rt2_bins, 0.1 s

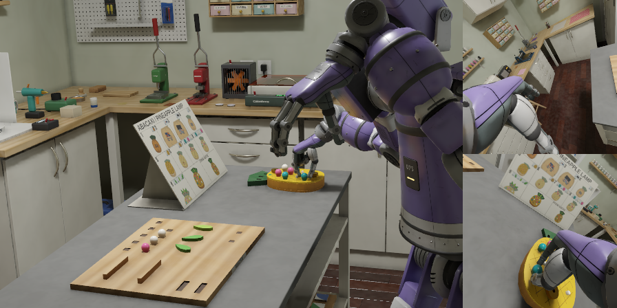R -37 -673 917, 1 -1 -100, 69 -73 2, 10, tips 16 30 124, 15 64 125, 7 45 63, -10 43 56. L 427 234 1281, 0 0 -100, -100 0 0, 96, tips 15 12 123, 21 -106 124, 4 -106 125, -13 -107 122. Base. Camera 954 1235 1569, -35 -90 -26, -93 37 -4

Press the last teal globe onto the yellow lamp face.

0 128 128 134 128 128 128 209 128 124 128 128 132 128 128 126 130 128 127 131 128 128 128 128 128 128 0 128 128 128 128 128 128 128 128 128 128 128 128 128 128 128
